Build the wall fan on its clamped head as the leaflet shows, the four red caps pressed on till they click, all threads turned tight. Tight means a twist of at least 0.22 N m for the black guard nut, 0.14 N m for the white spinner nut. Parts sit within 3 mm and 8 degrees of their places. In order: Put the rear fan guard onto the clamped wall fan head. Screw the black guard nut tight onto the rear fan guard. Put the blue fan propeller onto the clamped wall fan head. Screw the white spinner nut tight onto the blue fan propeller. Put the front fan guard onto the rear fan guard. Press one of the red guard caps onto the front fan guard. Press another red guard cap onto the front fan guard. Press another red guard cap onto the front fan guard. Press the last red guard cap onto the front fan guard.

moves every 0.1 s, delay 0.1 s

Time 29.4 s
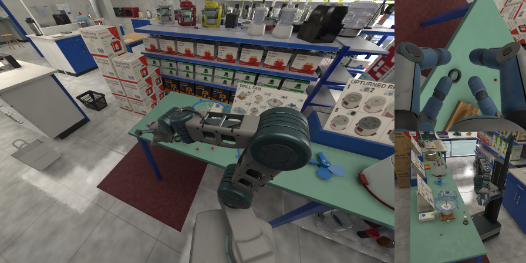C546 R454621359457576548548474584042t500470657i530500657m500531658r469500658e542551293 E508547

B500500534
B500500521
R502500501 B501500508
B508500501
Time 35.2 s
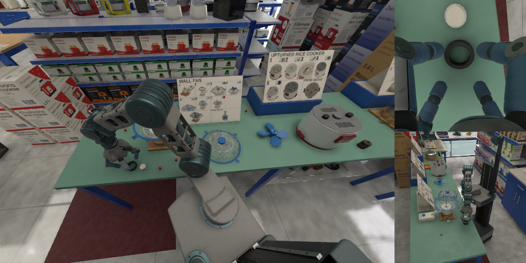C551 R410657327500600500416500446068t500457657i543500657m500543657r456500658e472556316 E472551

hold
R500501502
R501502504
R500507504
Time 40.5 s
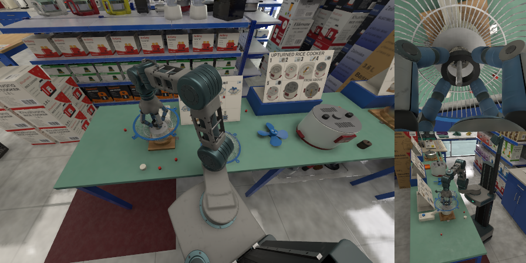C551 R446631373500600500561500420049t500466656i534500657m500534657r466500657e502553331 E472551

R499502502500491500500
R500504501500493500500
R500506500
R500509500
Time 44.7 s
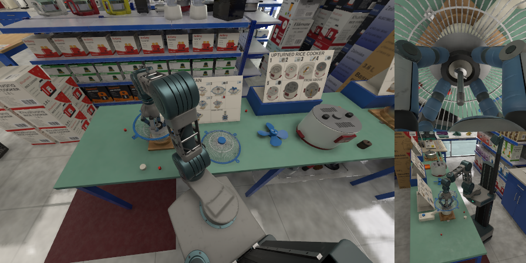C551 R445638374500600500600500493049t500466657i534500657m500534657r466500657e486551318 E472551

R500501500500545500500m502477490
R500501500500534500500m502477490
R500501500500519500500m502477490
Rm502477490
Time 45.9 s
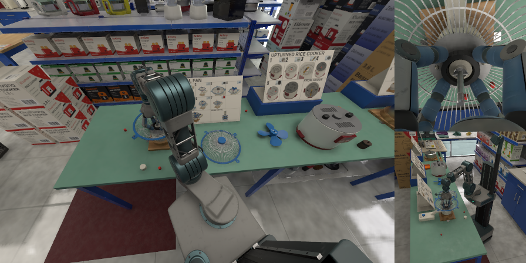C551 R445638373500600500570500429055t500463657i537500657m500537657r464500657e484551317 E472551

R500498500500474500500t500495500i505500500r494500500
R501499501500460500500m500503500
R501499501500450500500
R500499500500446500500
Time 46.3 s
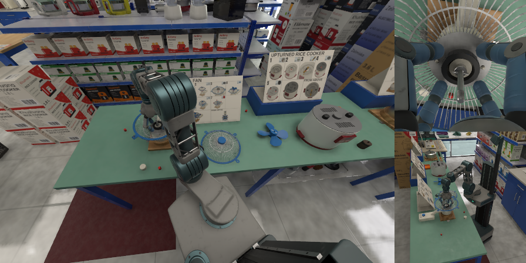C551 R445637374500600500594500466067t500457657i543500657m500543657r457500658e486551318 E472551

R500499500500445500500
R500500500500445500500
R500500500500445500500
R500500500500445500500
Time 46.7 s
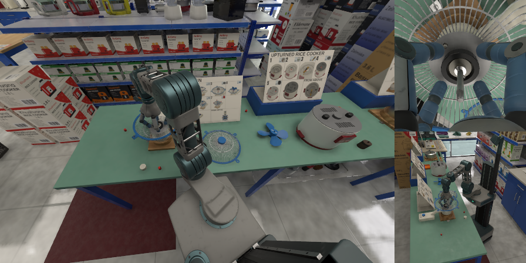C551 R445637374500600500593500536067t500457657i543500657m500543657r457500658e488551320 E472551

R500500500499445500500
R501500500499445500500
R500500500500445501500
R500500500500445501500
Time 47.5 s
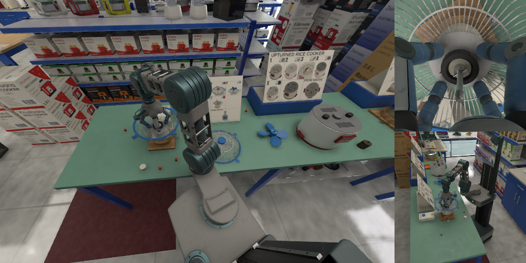C551 R445637374500600500458500591067t500457657i543500657m500543657r457500658e495551325 E472551

R500500500500445500500
R501500500500445500500
R500500500500445500500
R500500500500445499500
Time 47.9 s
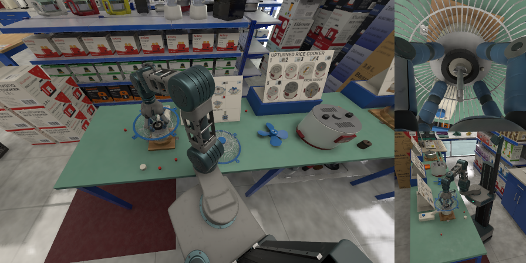C551 R445637374500600500405500531067t500457657i543500657m500543657r457500658e497552327 E472551

R500500500500445499500
R500500500500445500500
R500500499500445500500
R500499500500445500500
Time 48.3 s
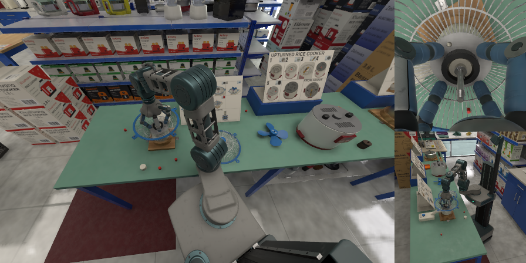C551 R445637374500600500418500443067t500457657i543500657m500543657r457500658e499552329 E472551

R500499500500445500500
R500500500500445500500
R500500500500445500500
R500500500500445500500
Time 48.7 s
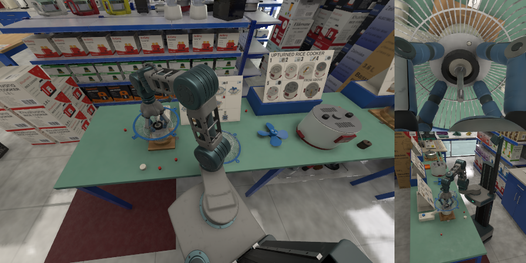C551 R445637374500600500485500401067t500457657i543500657m500543657r457500658e500553331 E472551

R500501500500446500500
R500500500500455500500
R500500500500466500500
R500500500500482500500
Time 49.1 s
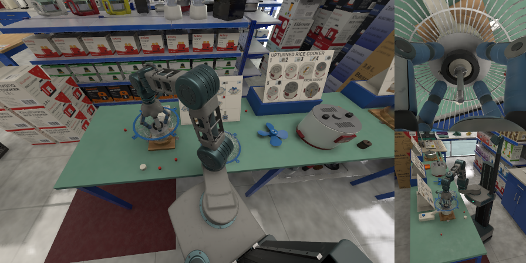C551 R445637374500600500554500416067t500457657i543500657m500543657r457500658e501553332 E472551

R500500500500494500500
hold
hold
Rt500505500i494500500m500494500r506500500
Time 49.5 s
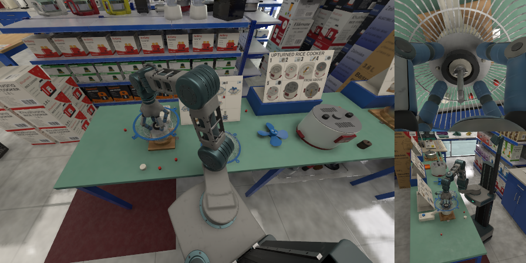C551 R445637374500600500563500422067t500457657i543500657m500543657r457500658e501554332 E472551

Rt500511500i488500500m500488500r512500500
Rt500502500i499500500m500499500r502500500
Rt500504499i493500498m500493498r507500498
Rt500507498i489500496m500488496r512500496
Rt500512497i482500494m500481494r519500494
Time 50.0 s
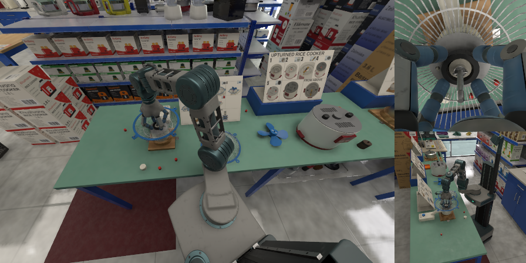C551 R445637374500600500563500422054t500464657i536500657m500537657r464500657e501554332 E472551

R500500500500502500500t500510497r517500494
R500500500500512500500
R500500500500525500500
R500500500500540500500
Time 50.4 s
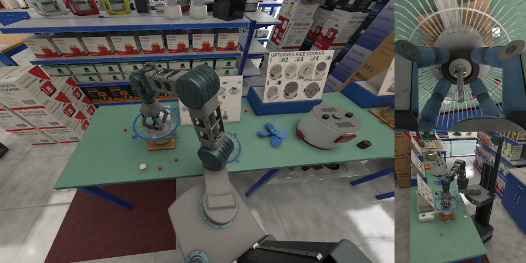C551 R445637374500600500557500418049t500466657i534500656m500534657r466500657e501553332 E472551

R500501500500550500500
R500501500500554500500
R500500500500555500500
R500500500500555500500
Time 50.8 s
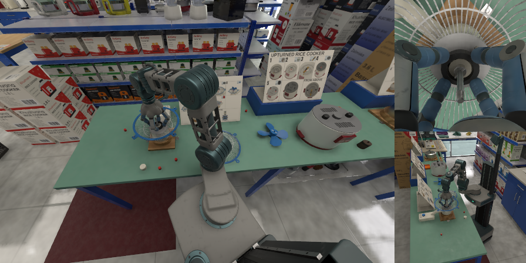C551 R445637374500600500482500402049t500466657i534500656m500534657r466500657e500553330 E472551

R500501500500555500500
R500501500500555500500
R500500500500555500500e499500499
R500500500500555500500
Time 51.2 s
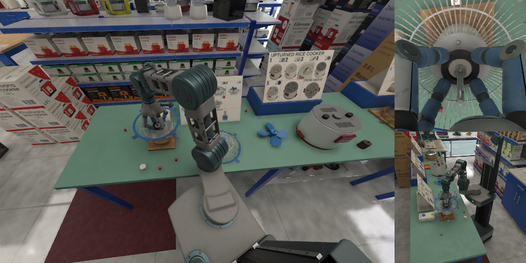C551 R445637374500600500416500445049t500466657i534500656m500534657r466500657e499552329 E472551

R500501500500555500500
R500501500500555500500
R500500500500555500500
R500500500500555500500
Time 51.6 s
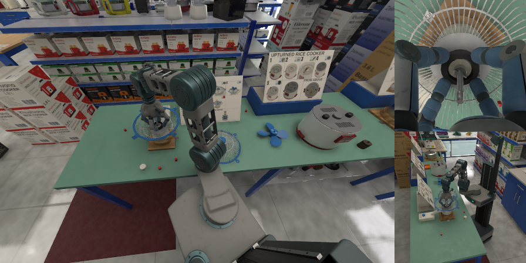C551 R445637374500600500403500523049t500466657i534500656m500534657r466500657e497552327 E472551

R500501500500555500500
R500501500500555500500
R500500500500555500500
R500500500500555500500
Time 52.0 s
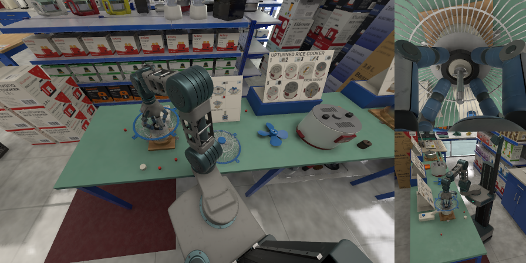C551 R445637374500600500442500581049t500466657i534500656m500534657r466500657e495551326 E472551

R500501500500555500500
R500501500500555500500
R500500500500555500500
R500500500500555499500
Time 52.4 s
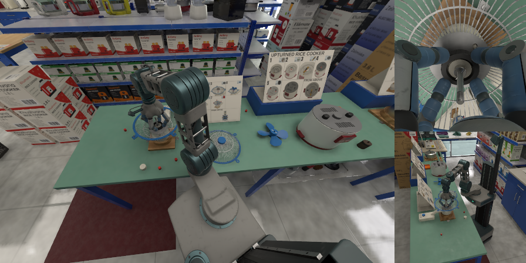C551 R445637374500600500529500596049t500466657i534500656m500534657r466500657e492551322 E472551

R500501500500555499500
R500501500500555500500
R500500500500555500500
R500500500500555500500
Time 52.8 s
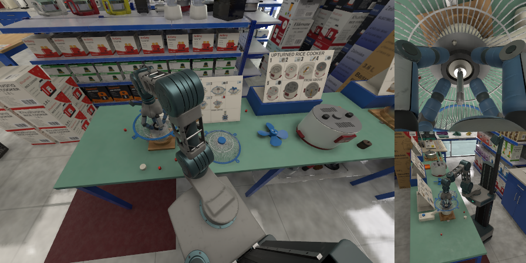C551 R445637374500600500585500553049t500466657i534500656m500534657r466500657e489551321 E472551

R500501500500555500500
R500501500500555500500e495500496
R500500500500553500500
R500500500500545500500
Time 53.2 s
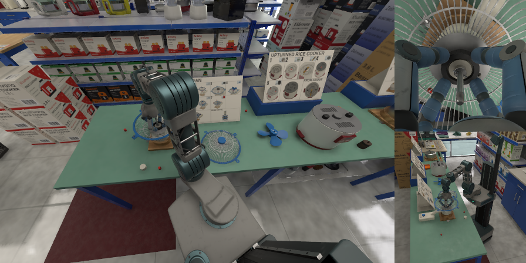C551 R445637374500600500597500474049t500466657i534500656m500534657r466500657e486551318 E472551

R500500500500534499500
R500500500500518499500
R500500500500506500500
hold
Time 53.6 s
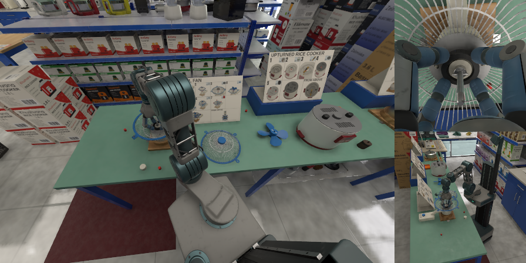C551 R445637374500600500572500431049t500466657i534500656m500534657r466500657e484551317 E472551

hold
Rt500507498i489500497m500487496r512500496
R500499500t500502499i496500499m500496499r504500499
R500498500t500499500i501500500m500501500r499500500
R500498500500498500500t500497500i503500500m500503500r497500500
R500498500500488500500t500495500i505500500m500505500r495500500
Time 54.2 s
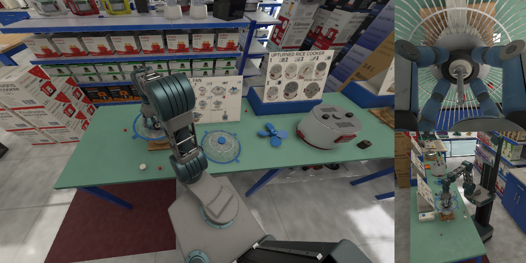C551 R445637374500600500572500430051t500465657i535500657m500535657r465500657e484551317 E472551

R500499500500475500500t500493500i507500500m500507500r493500500
R501500500500460500500
R500500500500450500500m500503500
R500500500500446500500
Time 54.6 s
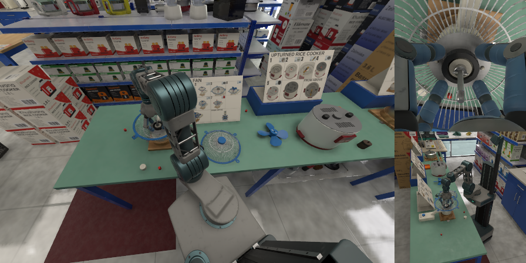C551 R445637374500600500591500459065t500458657i541500657m500542657r458500657e486551317 E472551

R500500500500445500500
R501500500499445500500
R500500500499445500500
R500500500500445500500t500500501
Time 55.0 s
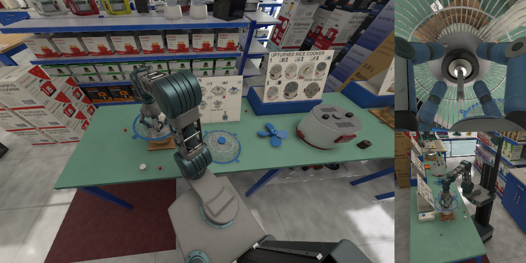C551 R445637374500600500593500538067t500457657i543500657m500543657r457500657e489551320 E472551

R500500500500445501500
R500500500499445500500
R500500501500446500500
R500500500500446500500e509500509
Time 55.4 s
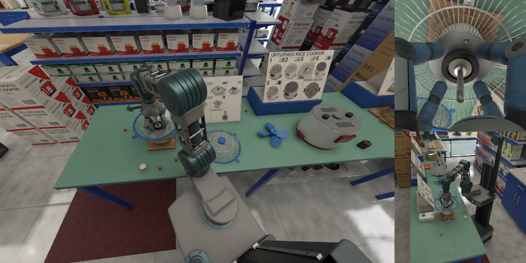C551 R445637374500600500535500594067t500457658i543500657m500543657r457500657e491551322 E472551

R501499500500445500500
R501500501499445500500
R499500500499445500500
R499500499500445500500
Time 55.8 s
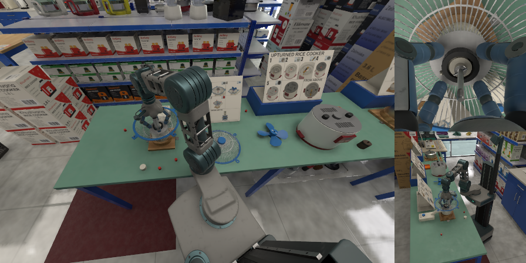C551 R445637374500600500457500590067t500457658i543500657m500543657r457500657e495551325 E472551

R501500500500445500500
R501500500500446500500
R500500500500446500500
R500500500500445500500
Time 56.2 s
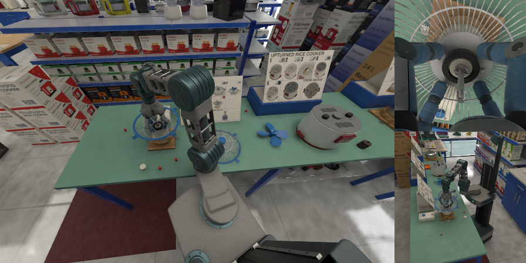C551 R445637374500600500405500530067t500457658i543500657m500543657r457500657e497552328 E472551

R500500500500445500500
R500500500500445500500
R500500500500445500500
R500500500500445500500
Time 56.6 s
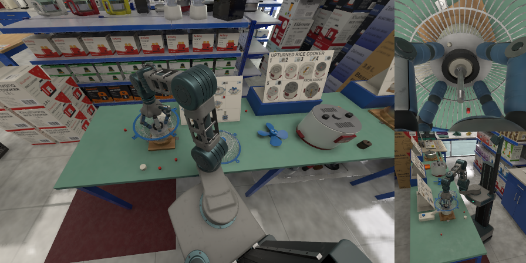C551 R445637374500600500418500442067t500457658i543500657m500543657r457500657e499552330 E472551

R500500501500446500500
R500500500500446500500
R500500500500445500500
R500499500500445500500
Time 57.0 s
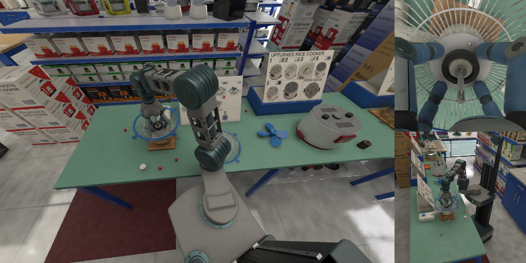C551 R445637374500600500475500403067t500457658i543500657m500543657r457500657e500553331 E472551

R500500500500447500500
R500500500500455500500
R500500500500466500500
R500500500500482500500
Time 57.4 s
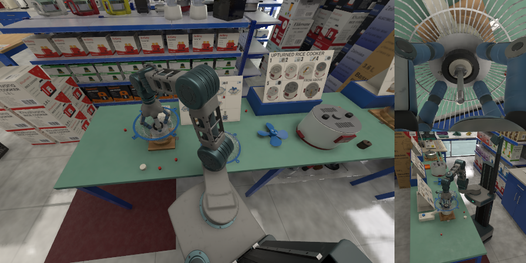C551 R445637374500600500549500413067t500457658i543500657m500543657r457500657e501554332 E472551

R500500500500494500500
hold
hold
Rt500507500i495500501m500494500r506500500
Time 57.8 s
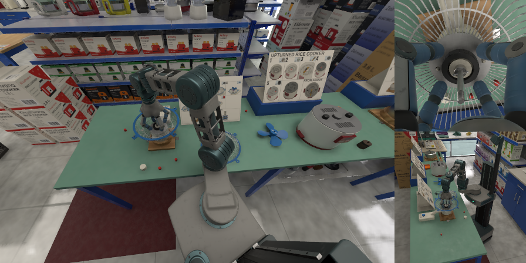C551 R445637374500600500563500422067t500457658i543500657m500543657r457500657e501554332 E472551

Rt500512500i489500501m500488500r512500500
Rt500506500i489500500
Rt500505500i494500500m500495500r505500500
R500501500t500504499i497500499m500496499r503500499
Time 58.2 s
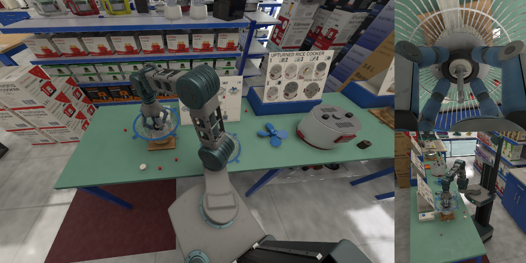C551 R445637374500600500562500422051t500466658i535500658m500535658r465500658e501554332 E472551

Rt500509497i491500496m500490496r510500496
R501501500500502500500t500512495i484500494m500483493r516500494
R501501500500512500500m500483493r516500494
R500501500500526500500t500512496i484500494m500482493r516500494
R500501500500540500500
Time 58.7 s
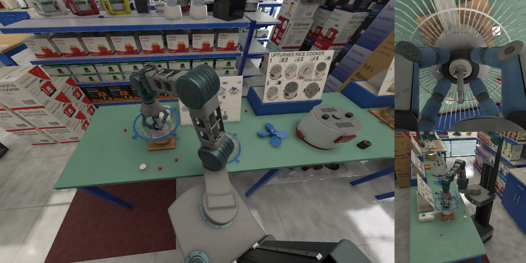C551 R445637374500600500547500412048t500467657i533500657m500534657r466500657e501554332 E472551

R500501500500550500500
R500501500500554500500
R500501500500555500500
R500501500500555500500
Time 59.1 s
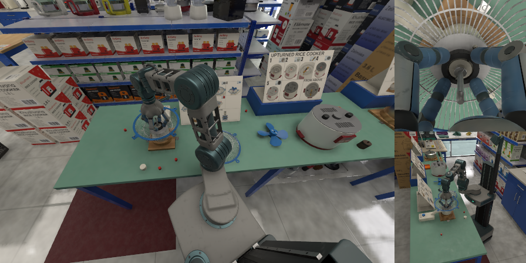C551 R445637374500600500472500404048t500467657i533500657m500534657r466500657e500553331 E472551

R500501500500555500500
R500501500500555500500
R499501500500555500500
R499501500500555500500e497500499
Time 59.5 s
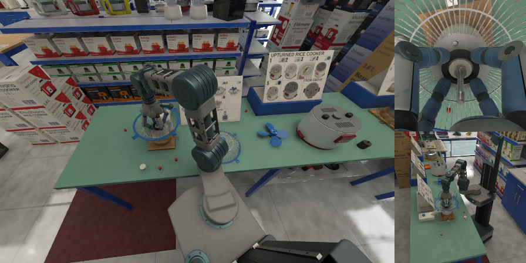C551 R445637374500600500411500454048t500467657i533500657m500534657r466500657e498552329 E472551

R499501500500555500500
R500501501500555500500
R500501501500555500500
R500501501500555500500
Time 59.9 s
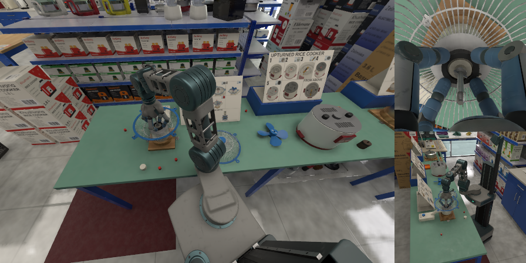C551 R445637374500600500406500533048t500467657i533500657m500534657r466500657e497552328 E472551

R500501501500555500500
R500501501500555500500
R500501501500555500500
R500501501500556500500
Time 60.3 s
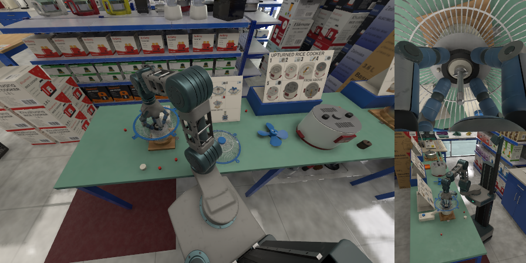C551 R445637374500600500450500587048t500467657i533500657m500534657r466500657e495551326 E472551

R500501501500556500500
R500501501500555500500
R500501501500555500500
R501501501500555500500
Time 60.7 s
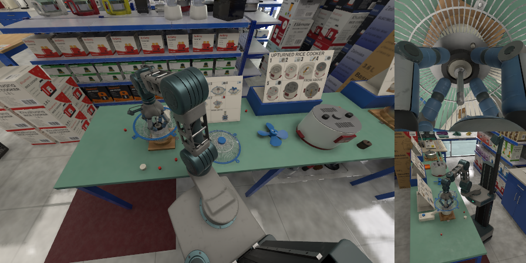C551 R445638374500600500530500596048t500467657i533500657m500534657r466500657e492551324 E472551

R501501501500555500500
R501501501500555500500
R501501500500555499500
R501501500500555499500
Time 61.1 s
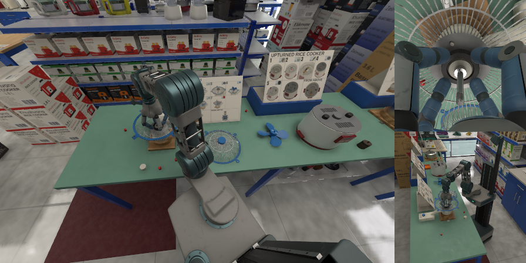C551 R445638374500600500594500535048t500467657i533500657m500534657r466500657e489551320 E472551

R501501500500555500500e495500496
R501501500500555500500
R501501500500553500500
R501501500500545499500
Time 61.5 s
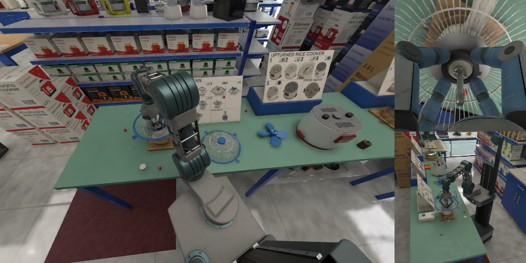C551 R445638374499600500594501465048t500467657i533500657m500534657r466500657e487551319 E472551

R501501500500534499500
R500501500500519500500
hold
hold
